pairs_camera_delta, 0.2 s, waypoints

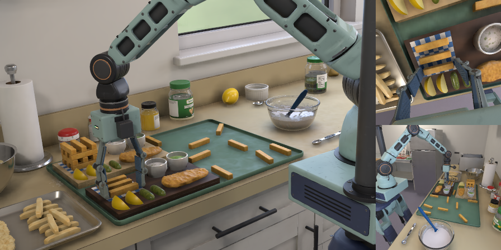R -152 138 1189, 6 95 32, 81 -23 54, 83. Base. Camera 541, -6 -95 -32

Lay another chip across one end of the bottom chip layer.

position x=+1 y=-13 z=-4 rotation rx=+0.0 ry=+0.0 rz=+0.1
